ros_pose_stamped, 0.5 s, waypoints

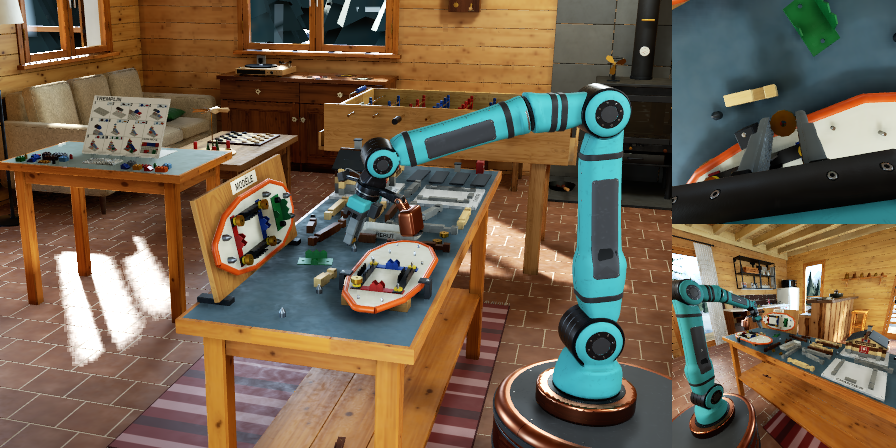R 693 -66 111, 28 -18 -94, -55 -84 0, 27. Base. Camera 965 1904 735, -11 -95 -28, -99 12 0
pose: {position: {x: 0.6926, y: -0.0663, z: 0.1110}, orientation: {x: 0.945, y: -0.281, z: 0.160, w: 0.046}}
gripper: {position: 0.0269}
base: {forward: 0.0000, left: 0.0000, turn_left: 0.000}

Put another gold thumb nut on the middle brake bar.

pose: {position: {x: 0.6240, y: -0.0443, z: 0.1108}, orientation: {x: 0.976, y: -0.146, z: 0.162, w: 0.024}}
gripper: {position: 0.0000}
base: {forward: 0.0000, left: -0.0001, turn_left: 0.000}
